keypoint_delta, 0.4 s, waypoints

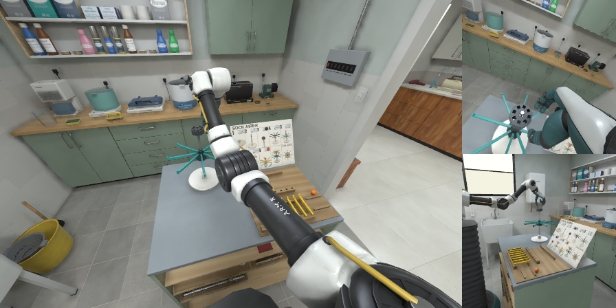R -122 299 652, -28 96 -4, -13 1 99, 41, tips 15 18 124, 24 75 126, 6 74 126, -10 40 66, -21 40 59. Base. Camera 692, 0 60 80, 100 0 0

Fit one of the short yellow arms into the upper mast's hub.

R588543478491499529515502478t500514499i500486499m500486499r500500499l499500500 B500500500
